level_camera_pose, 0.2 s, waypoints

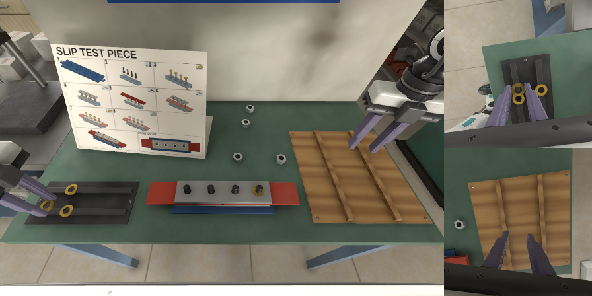R 365 390 308, 0 100 0, 96 0 -26, 40. L -433 455 175, 0 100 0, 1 0 100, 29. Base. Head 0 53. Camera 1304, 0 80 61, 100 0 0
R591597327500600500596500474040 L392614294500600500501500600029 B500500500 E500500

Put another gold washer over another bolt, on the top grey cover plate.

L405612295500600500501500600000
